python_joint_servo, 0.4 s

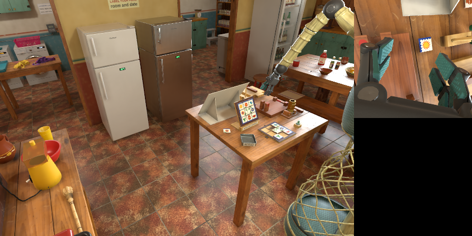R joints 127 3 7 105 -128 4 -109, 799 -138 180, 34 19 -92, 82 -55 18, 76. Torso joints 834. Base. Camera -76 1477 1001, 68 -51 -53, -62 -78 -5
arm.servo_j([2.224, 0.053, 0.122, 1.832, -2.232, 0.078, -1.900])
arm.gripper.move(0.076)
torso.move(0.834)
base.move(0.000, 0.000, 0.000)

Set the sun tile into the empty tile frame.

arm.servo_j([2.004, 0.028, 0.035, 1.420, -2.445, 0.548, -1.955])
torso.move(0.833)
